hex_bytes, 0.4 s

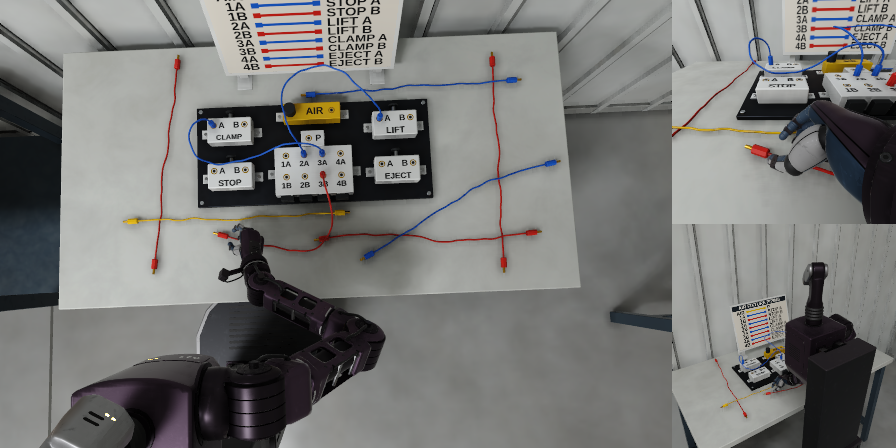R -272 1228 98, -63 76 18, 27 0 96, 14, tips 13 21 104, 13 58 105, 5 37 62, -9 34 56, -18 32 50. Base. Camera 2113, -1 99 11, 100 1 0

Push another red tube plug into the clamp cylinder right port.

83D7F28FD7FF86A7FED40800800800800800800800800800800800800800800800800800800
